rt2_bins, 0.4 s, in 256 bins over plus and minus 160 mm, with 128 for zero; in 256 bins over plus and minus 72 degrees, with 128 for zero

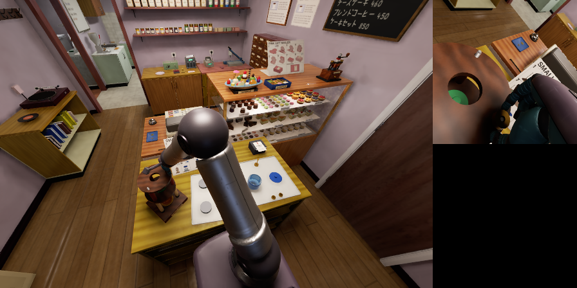R 542 244 324, -1 -1 -100, 94 35 -1, 20, tips 15 22 125, 15 71 125, 7 43 74, -10 40 66, -21 39 60. Base. Camera 21 131 979, 68 -22 -70, -30 -95 0

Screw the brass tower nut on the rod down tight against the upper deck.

0 128 128 128 128 128 168 201 128 128 128 128 128 128 128 128 128 128 128 128 128 128 128 128 128 128
